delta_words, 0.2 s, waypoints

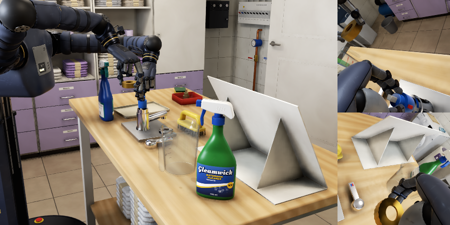R -136 260 1198, 0 100 0, 90 0 -44, 47, tips 15 14 125, 23 76 125, 6 75 126, -10 43 56, -22 42 51. L -107 351 1354, 0 100 0, 25 0 97, 15, tips 15 -31 124, 24 -60 125, 7 -62 125, -10 -43 56, -22 -42 51. Base. Camera 1382, 0 30 96, 100 0 0

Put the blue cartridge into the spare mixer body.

R left 1 up 1 away 1 close 14t500524495i499487497m500490498r500500500l500500500 L down 12 cw 1 close 15t502479493i498510497m499511496r501501500l500500500 B500500500
